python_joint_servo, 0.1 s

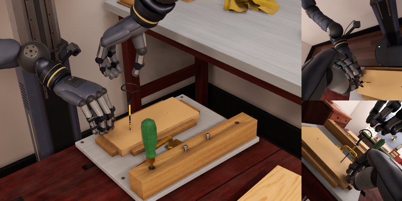R joints -1 34 -49 108 -28 -36 60, 431 -92 36, 36 13 -92, 87 32 39, 0, tips 15 40 123, 21 56 125, 4 56 125, -12 57 121, -28 58 110. L joints 64 8 -76 67 99 -89 -92, 458 -39 167, 1 0 -100, 84 54 0, 25, tips 16 -28 124, 21 -67 125, 4 -68 125, -12 -69 121, -28 -71 109. Torso joints 916. Base. Camera 1218 -511 617, -71 49 -51, 60 80 -6
right.servo_j([-0.009, 0.595, -0.858, 1.883, -0.481, -0.625, 1.044])
right.gripper.move(0.000)
right.move_thumb(0.015, 0.040, 0.123)
right.move_index(0.021, 0.056, 0.125)
right.move_middle(0.004, 0.056, 0.125)
right.move_ring(-0.012, 0.057, 0.121)
right.move_little(-0.028, 0.058, 0.110)
left.servo_j([1.109, 0.141, -1.334, 1.168, 1.731, -1.552, -1.612])
left.gripper.move(0.025)
left.move_thumb(0.016, -0.028, 0.124)
left.move_index(0.021, -0.067, 0.125)
left.move_middle(0.004, -0.068, 0.125)
left.move_ring(-0.012, -0.069, 0.121)
left.move_little(-0.028, -0.071, 0.109)
torso.move(0.916)
base.move(0.000, 0.000, 0.000)

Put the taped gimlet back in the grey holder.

right.servo_j([-0.010, 0.589, -0.859, 1.863, -0.485, -0.617, 1.047])
right.gripper.move(0.013)
right.move_thumb(0.015, 0.028, 0.126)
left.servo_j([1.201, -0.040, -1.459, 0.908, 1.752, -1.788, -2.102])
left.gripper.move(0.030)
left.move_thumb(0.015, -0.024, 0.124)
left.move_index(0.021, -0.069, 0.126)
left.move_middle(0.004, -0.069, 0.125)
